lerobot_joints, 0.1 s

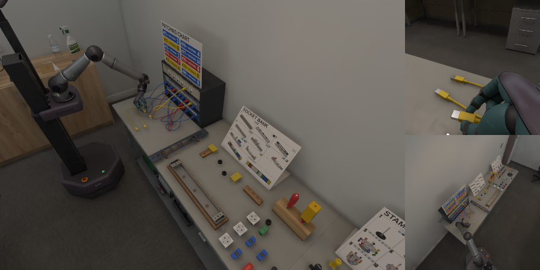R joints 22 56 9 75 128 -83 10, 506 -320 850, 11 -60 -79, -98 -18 0, 3, tips 15 33 124, 16 58 126, 6 45 63, -10 42 56, -22 42 51. Torso joints 623. Base. Camera 161 -1588 1842, 40 59 -70, 84 -55 2
{"j1.pos": 22.3, "j2.pos": 56.3, "j3.pos": 8.5, "j4.pos": 74.7, "j5.pos": 127.9, "j6.pos": -83.0, "j7.pos": 9.8, "grip.pos": 3, "thumb_x.pos": 15.5, "thumb_y.pos": 33.4, "thumb_z.pos": 124.1, "index_x.pos": 15.9, "index_y.pos": 58.2, "index_z.pos": 125.6, "middle_x.pos": 6.5, "middle_y.pos": 44.9, "middle_z.pos": 63.2, "ring_x.pos": -10.1, "ring_y.pos": 41.7, "ring_z.pos": 56.3, "little_x.pos": -21.7, "little_y.pos": 41.7, "little_z.pos": 51.1, "t1.pos": 623.2, "forward.pos": 0.0, "left.pos": 0.0, "turn_left.pos": 0.0}

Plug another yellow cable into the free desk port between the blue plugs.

{"j1.pos": 20.6, "j2.pos": 48.0, "j3.pos": 8.9, "j4.pos": 80.1, "j5.pos": 124.5, "j6.pos": -80.2, "j7.pos": 2.3, "grip.pos": 0, "thumb_x.pos": 15.6, "thumb_y.pos": 40.1, "thumb_z.pos": 122.1, "index_x.pos": 16.8, "index_y.pos": 51.7, "index_z.pos": 123.6, "middle_x.pos": 6.5, "middle_y.pos": 44.4, "middle_z.pos": 64.4, "ring_x.pos": -10.1, "ring_y.pos": 43.0, "ring_z.pos": 56.8, "little_x.pos": -21.6, "little_y.pos": 41.4, "little_z.pos": 52.2, "t1.pos": 623.5, "forward.pos": 0.1, "left.pos": 0.1, "turn_left.pos": 0.0}
